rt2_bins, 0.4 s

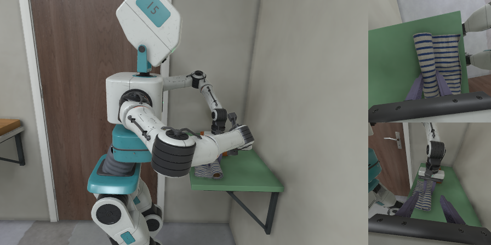R 409 -116 175, 7 85 -52, 100 -8 0, 70. L 421 47 17, -1 0 -100, -99 11 1, 35. Base. Camera 130 -967 548, 12 95 -29, 99 -10 6

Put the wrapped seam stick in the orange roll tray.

0 127 130 131 162 125 126 116 128 128 163 131 152 127 211 128 128 128
